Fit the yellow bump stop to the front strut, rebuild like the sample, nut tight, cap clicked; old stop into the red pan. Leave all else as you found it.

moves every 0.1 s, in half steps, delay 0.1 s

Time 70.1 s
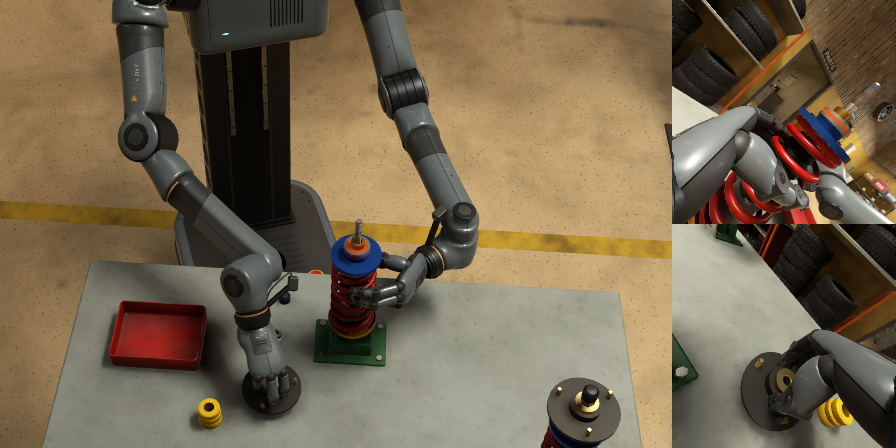C550 R482923506500600501532501405036t517521624i526573625m506574624r486543557e421857600 L520878534400500500500509600066t517505623i527418625m506429625r487459566e544864642

R497520501t503529491i499485496m500485495 Lm500505500
R499510502t501510498i500495499m500495499 Lm500505500
Rt500499500i500501500m500501500 Lm500502500
Rt500499500i500501500m500501500 Lt500483502i499507500m500506498r500501500
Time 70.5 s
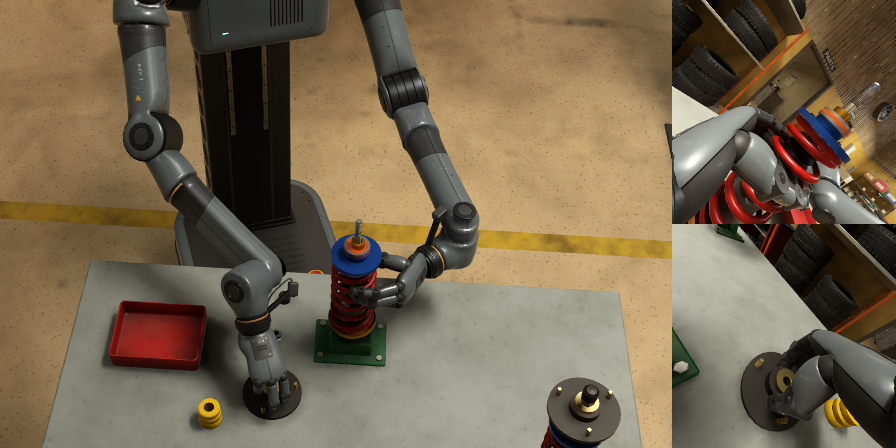C550 R482926506500600500532500405039t517519624i526574625m506575625r486543557e422857600 L520878534400500500500509600064t517505623i527418625m506432625r487459566e544864642

Rt500499500i500502500m500502500 Lt501467500i499515498m500513494r500500497
R497500503t500499500i500502500m500502500 Lt502456497i498520497m500518492
Rt500494500i501505500m500505500r500499502 Lm500518492r500500497
Rt500489500i501512500m500512500r500499505 Lt500466491i498520495m500525490r500500497
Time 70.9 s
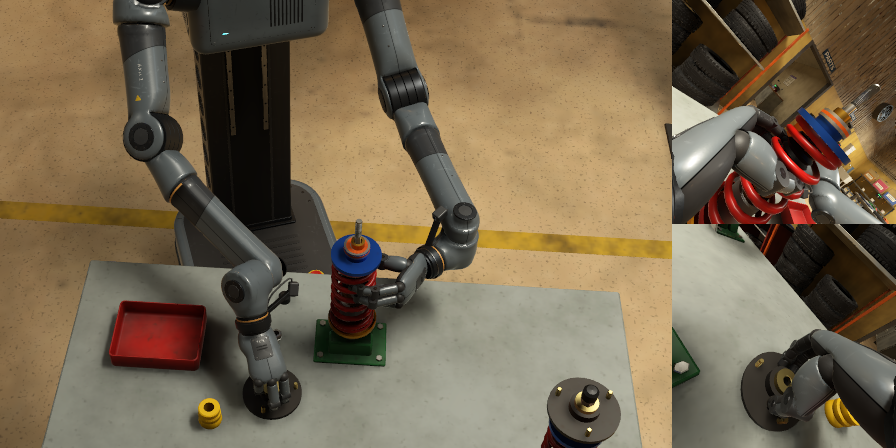C550 R482926506500600500532500405045t517516624i526577625m506578625r486543557e422857601 L520878534400500499499509600039t520486625i526428624m506434624r487459562e544864642

Rt500492500i501513500m500513500r500499505 Lt500466490m500527489
Rt500496500i501511500m500511500r500499505 Lt500466490i499518496m500529488r500500497
Ri500501500m500507500r500499505 Lr500499497
Rt500501500i500495500r500499504
